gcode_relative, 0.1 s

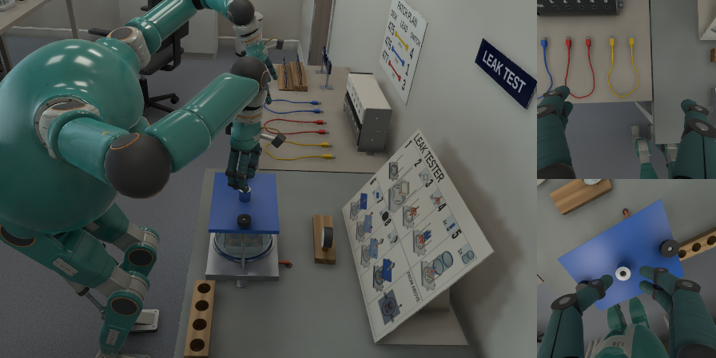R 437 -231 210, 0 -1 -100, -40 -91 1, 36, tips 0 -28 146, 12 26 147, -12 25 147. L 502 220 220, 39 -4 -92, -8 -100 1, 126, tips 0 84 140, 12 -83 142, -12 -82 141. Base. Camera 437 -1021 775, 5 81 -58, 100 -2 6

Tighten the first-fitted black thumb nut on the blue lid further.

T1 G91 G1 X0.1 Y-10.4 Z-1.5 A0.1 B0.2 C11.1 S36.0
